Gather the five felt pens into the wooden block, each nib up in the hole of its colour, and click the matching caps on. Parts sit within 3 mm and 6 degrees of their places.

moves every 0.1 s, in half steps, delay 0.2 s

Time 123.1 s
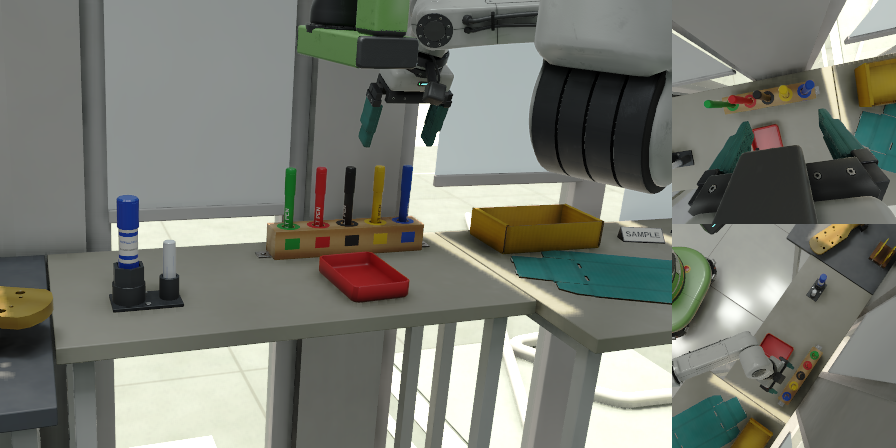C517 R526559545485591539593500535094e610503480

done
